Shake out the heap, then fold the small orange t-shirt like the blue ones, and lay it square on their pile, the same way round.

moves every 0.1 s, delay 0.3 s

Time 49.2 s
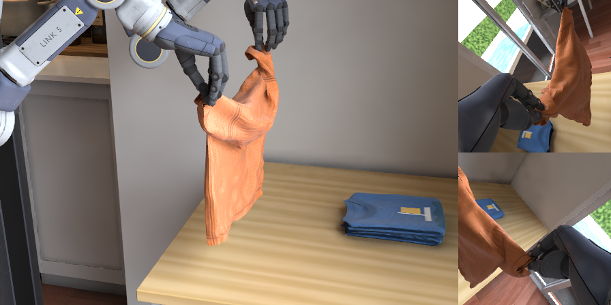C521 R492577516517598503597482516000t513545625i524552626m503545624r488547622l472549610e400581506 L517577606506599484468517593000t513459624i523450626m504447625r487453621l473452609e454583638

L497498494
hold
hold
hold
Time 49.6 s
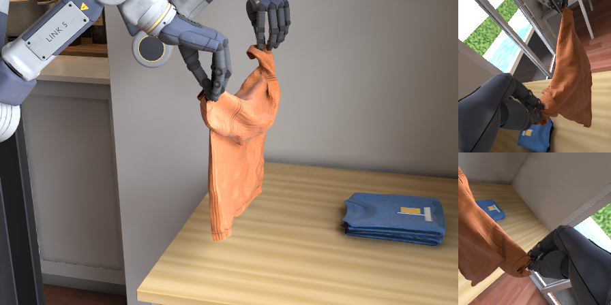C521 R492577519517598502597483516000t513545625i524552626m503545624r488547622l472549610e400582507 L517577609506598483468518593000t513459624i523450626m504447625r487453621l473452609e454583638

hold
hold
hold
R498500498
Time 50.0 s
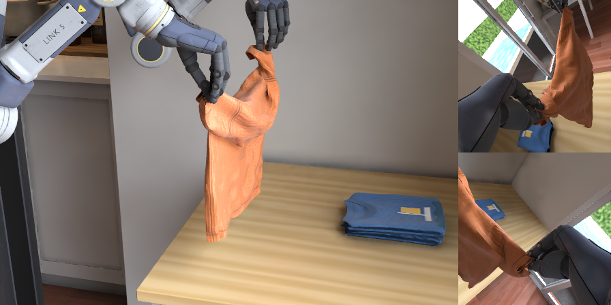C521 R492577517517598503597482516000t513545625i524552626m503545624r488547622l472549610e400582507 L517577607506598484468517593000t513459624i523450626m504447625r487453621l473452609e454583638

R497499496500500499500 L499500501499500500500
R497499493500500498500 L499500504498499499500
R497499493500500498500 L499499505498499499500
R498496493500499498500 L500496504498500499500
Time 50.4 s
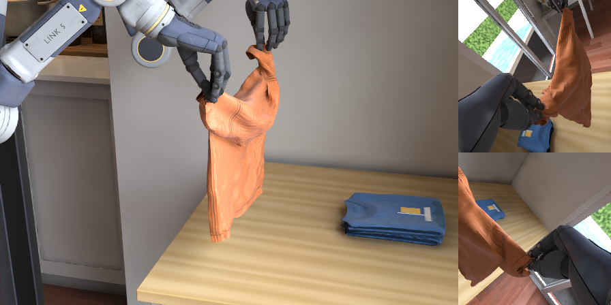C521 R492577517517598503597482516000t513545625i524552626m503545624r488547622l472549610e400582507 L517577607506598484468517593000t513459624i523450626m504447625r487453621l473452609e454583638

R507480493 L508480500
R515466493 L515466496
R512475497 L512475496
R503496500 L502496499
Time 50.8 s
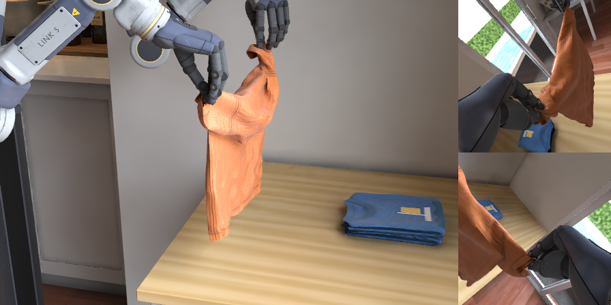C521 R491576514520598503596480517000t513545625i524552626m503545624r488547622l472549610e398582508 L517576608507598481467520592000t513459624i523450626m504447625r487453621l473452609e454584639

R487524504 L487524504
R475547507 L476547508
R473552509 L473553509
R483532507e481516544 L483533506
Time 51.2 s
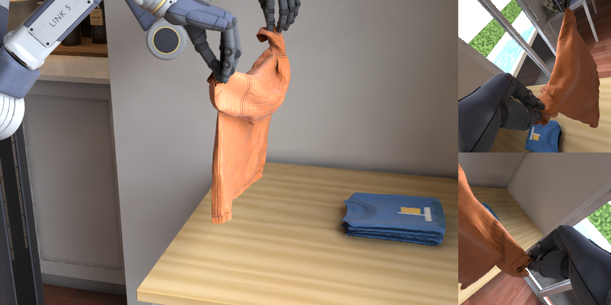C521 R496567512520598503596480517000t513545625i524552626m503545624r488547622l472549610e405576498 L522567607507598481467520592000t513459624i523450626m504447625r487453621l473452609e462579638

R497507502e497501505 L497507502
R513476495e519489467 L514474496
R524449491e543479448 L525448492
R525444493e551476457 L523445492
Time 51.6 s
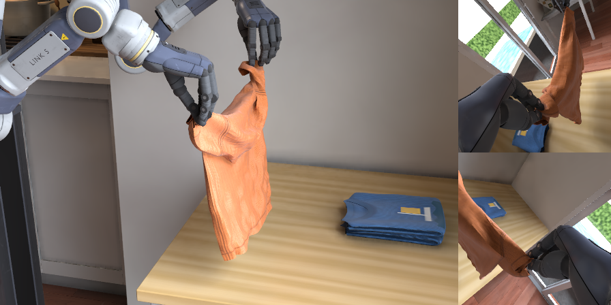C521 R487586515521598503596479517000t513545625i524552626m503545624r488547622l472549610e393588522 L513586610507598480467521592000t513459624i523450626m504447625r487453621l473452609e444587640

R513467499e531485481 L511468496
R496497503e501501502 L496498502
R480532506e472520531 L481532507
R471557508e458530561 L472556510
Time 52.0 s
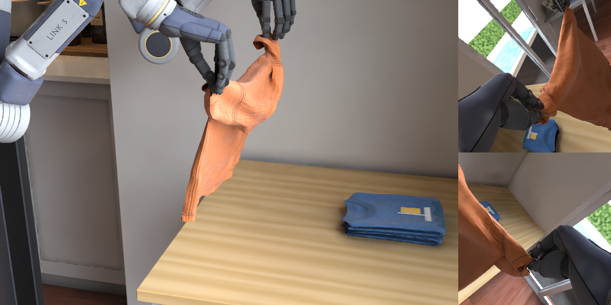C521 R496569512520598503596480517000t513545625i524552626m503545624r488547622l472549610e408580506 L521569607507598481467520592000t513459624i523450626m504447625r487453621l473452609e461580638

R476549508e467521559 L476550508
R490522505500500500500 L489523503
R507489498e510495484 L507488498
R522454492e539484451 L524453493
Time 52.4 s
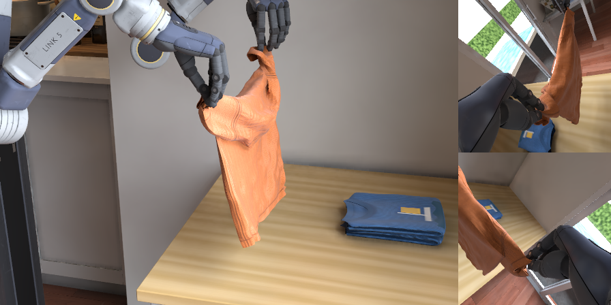C521 R490581514520598503596479517000t513545625i524552626m503545624r488547622l472549610e399587519 L516581609507598481467521592000t513459624i523450626m504447625r487453621l473451609e450585639

R527438491e556476449 L528438491
R517458497e539482473 L516460495
R501490502 L499491501
R485518505 L484518506
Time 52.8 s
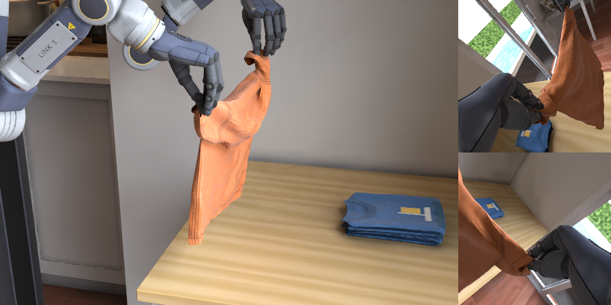C521 R491577513520598503596480517000t513545625i524552626m503545624r488547622l472549610e403586517 L517577609507598480467521592000t513459624i523450626m504447625r487453621l473452609e454584639

R478531507 L479531507
R486522505 L486522505
R497508501
L502502499
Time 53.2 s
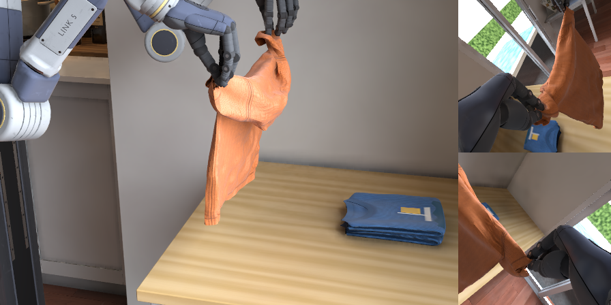C521 R495571513520598503596480517000t513545625i524552626m503545624r488547622l472549610e409583513 L520571607507598481467520592000t513459624i523450626m504447625r487453621l473451609e459581638

hold
hold
hold
hold
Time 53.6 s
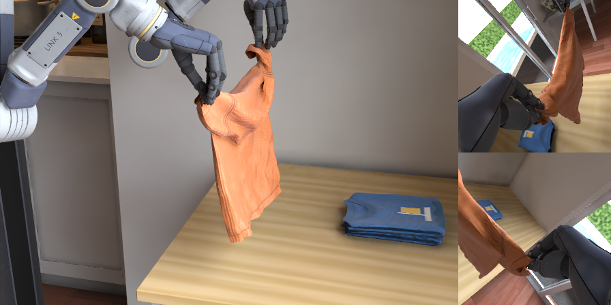C521 R491576514521598503596479517000t513545625i524552626m503545624r488547622l472549610e404586520 L516576609507598480467521592000t513459624i523450626m504447625r487453621l473451609e453584639

hold
hold
hold
hold
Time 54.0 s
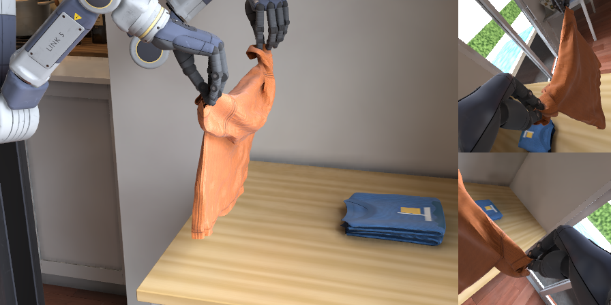C521 R491577514520598503596479517000t513545625i524552626m503545624r488547622l472549610e404586520 L517577608507598481467521592000t513459624i523450626m504447625r487453621l473451609e453584639

hold
hold
hold
hold
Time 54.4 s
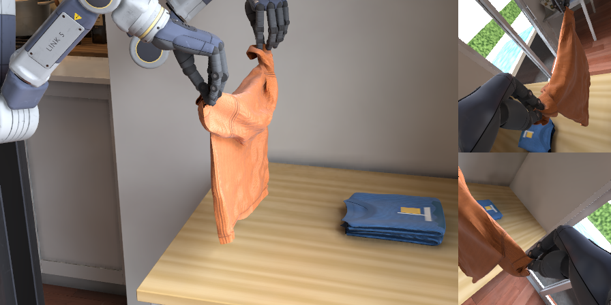C521 R491577514520598503596480517000t513545625i524552626m503545624r488547622l472549610e404586520 L517577608507598481467521592000t513459624i523450626m504447625r487453621l473451609e453584639

hold
hold
hold
hold
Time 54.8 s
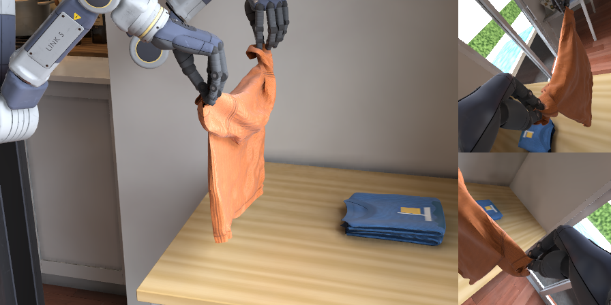C521 R491577514520598503596479517000t513545625i524552626m503545624r488547622l472549610e404586520 L517577608507598481467521592000t513459624i523450626m504447625r487453621l473451609e453584639

hold
hold
hold
hold
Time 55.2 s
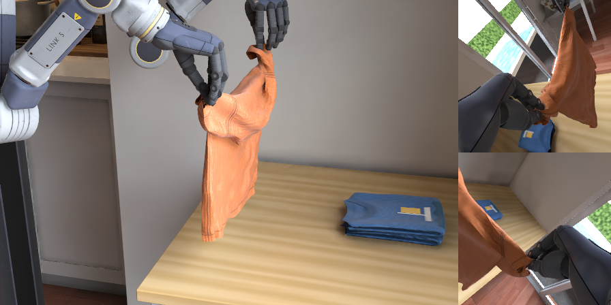C521 R491577514520598503596479517000t513545625i524552626m503545624r488547622l472549610e404586520 L517577608507598481467521592000t513459624i523450626m504447625r487453621l473451609e453584639

hold
hold
hold
hold
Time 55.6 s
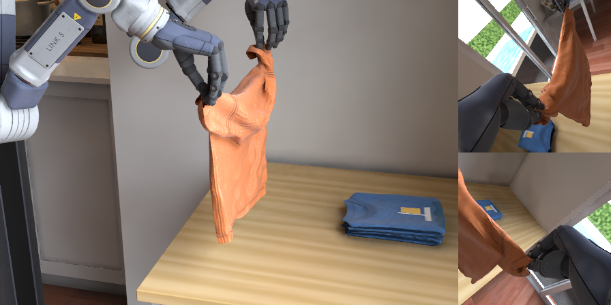C521 R491577514520598503596479517000t513545625i524552626m503545624r488547622l472549610e404586520 L517577608507598481467521592000t513459624i523450626m504447625r487453621l473451609e453584639

hold
hold
hold
hold
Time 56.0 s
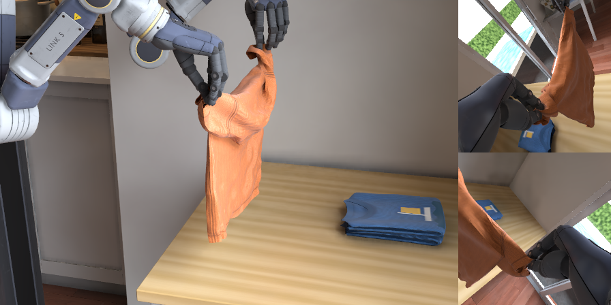C521 R491577514520598503596479517000t513545625i524552626m503545624r488547622l472549610e404586520 L517577608507598481467521592000t513459624i523450626m504447625r487453621l473451609e453584639

hold
hold
hold
hold
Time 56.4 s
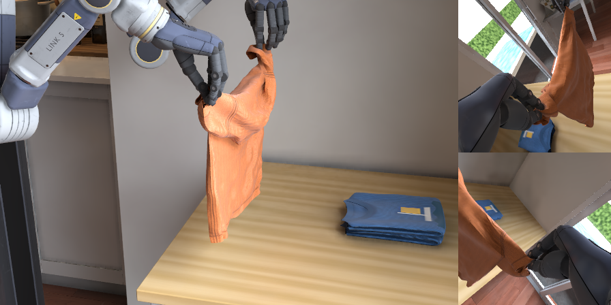C521 R491577514520598503596479517000t513545625i524552626m503545624r488547622l472549610e404586520 L517577608507598481467521592000t513459624i523450626m504447625r487453621l473451609e453584639

hold
hold
hold
hold
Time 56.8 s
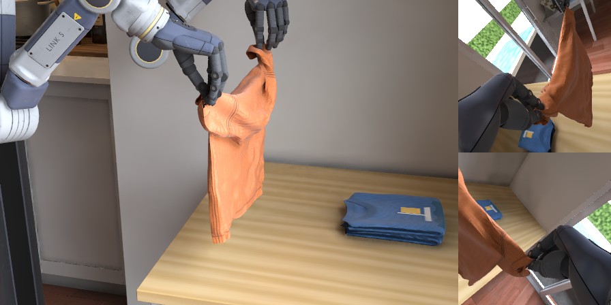C521 R491577514520598503596479517000t513545625i524552626m503545624r488547622l472549610e404586520 L517577608507598481467521592000t513459624i523450626m504447625r487453621l473451609e453584639

hold
hold
hold
R498500501 L499500500
R498505501e500506499 L499505500e501506499
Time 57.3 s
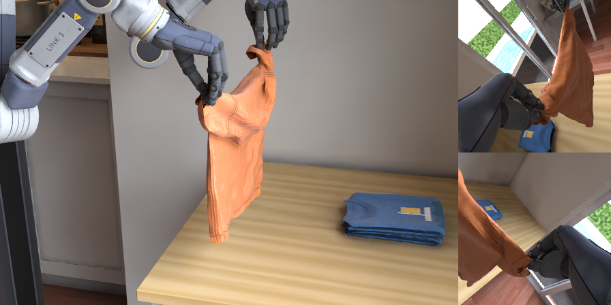C521 R491577514520598503596479517000t513545625i524552626m503545624r488547622l472549610e404586520 L517577608507598481467521592000t513459624i523450626m504447625r487453621l473451609e453584639

R499513500e501514498 L499514501e501514499
R499520500e500520500 L499521501e499520499
R499525500e498522503 L499525500e497522500
R499524500e499522503 L499523500e498521500
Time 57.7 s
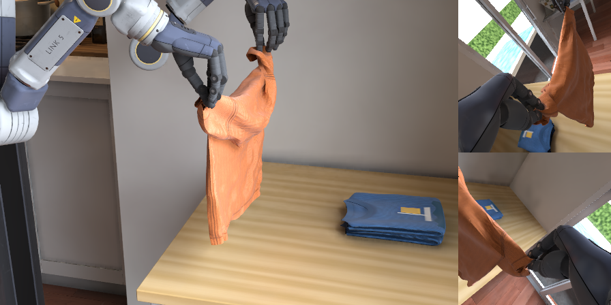C521 R491579514520598503596479517000t513545625i524552626m503545624r488547622l472549610e404587520 L517579608507598481467521592000t513459624i523450626m504447625r487453621l473451609e453585639

R499521501e500520501 L499520501e500520500
R499518501e501519498 L499517501e501519500
R499518500e501519499 L499518501e501519500
R499518500e501519499 L499518501e501519500
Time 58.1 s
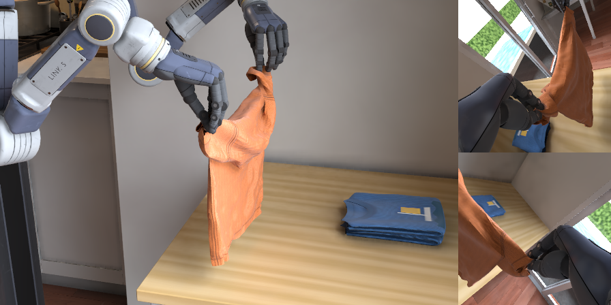C521 R491589514520598503596479517000t513545625i524552626m503545624r488547622l472549610e404597521 L517590608507598481467521592000t513459624i523450626m504447625r487453621l473451609e452594639

R499517501e501519498 L499517500e502519500
R499512501e503518494 L499512500e505518499
Re503510494 Le504510499
L499500501
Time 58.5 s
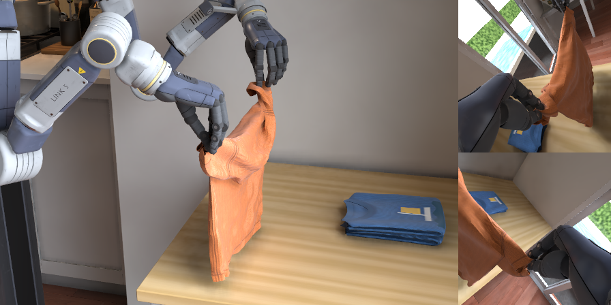C521 R491597514520598503596479517000t513545625i524552626m503545624r488547622l472549610e404606521 L517597608507598481467521592000t513459624i523450626m504447625r487453621l473451609e452603639

hold
hold
hold
hold
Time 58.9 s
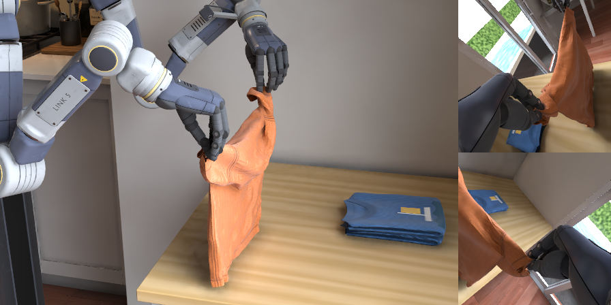C521 R491600514520598503596479517000t513545625i524552626m503545624r488547622l472549610e405610519 L517600608507598481467521592000t513459624i523450626m504447625r487453621l473451609e453608639

R499500500 L499500500
R501503499 L502503499
R506508497500500499500 L507508497499500500500
R512514495 L512513495
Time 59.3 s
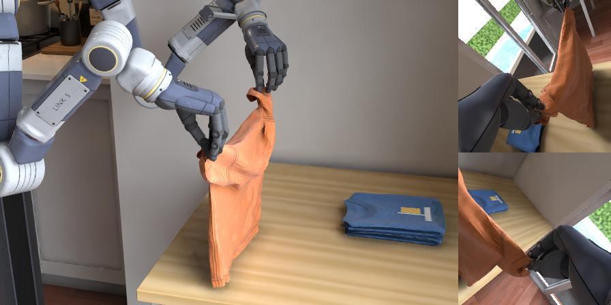C521 R491600514520598503596479517000t513545625i524552626m503545624r488547622l472549610e404610520 L517600608507598481467521592000t513459624i523450626m504447625r487453621l473451609e453608639

R516518493501500499500 L516517494499499499500
R519520491 L519520493499499499500
R520521490500501498500 L520522492499500499500
R522523491 L522523491499500499500
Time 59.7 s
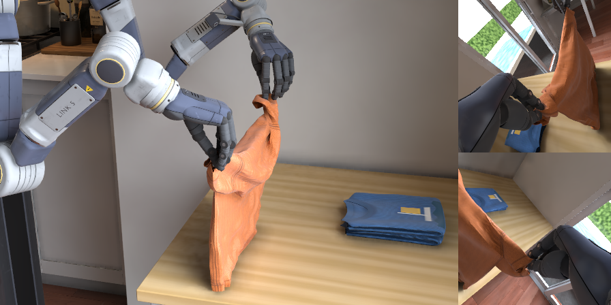C521 R495605512521598503596479517000t513545625i524552626m503545624r488547622l472549610e404610520 L521605607507598480467522592000t513459624i523450626m504447625r487453621l473451609e453608638

R523524491 L524523491
R523522491500500499500 L524522491499500499500
R523520491500500498500 L524521492
R524519491 L524519493499499499500
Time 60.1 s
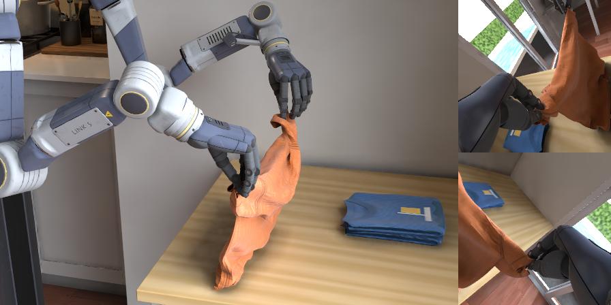C521 R505615508522597504596477516000t513545625i524552626m503545624r488547622l472549610e406610520 L531615603507597478467523592000t513459624i523450626m504447625r487453621l473451609e454607638

R525518492500500498500 L525517493498498499500
R526518492500500497500 L527517492498498499500
R528518492 L529517492498497499500
R530517492500500498500 L530517492498497498500
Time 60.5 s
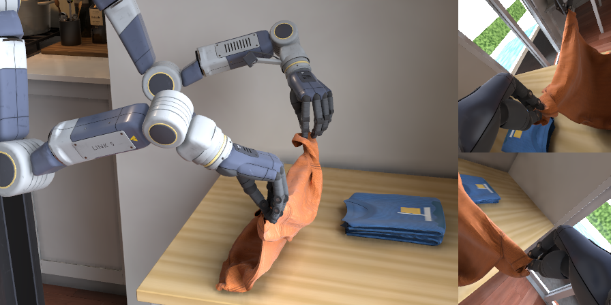C521 R517625504524597504596476516000t513545625i524552626m503545624r488547622l472549610e410608516 L543625599508597477467524591000t513459624i523450626m504447625r487453621l473451609e460604637

R530516491501500497500 L530517492498497498500
R529515492 L529516492
R527514492500501498500 L527514493499498499500
R523512493500501497500 L523511495498497498500
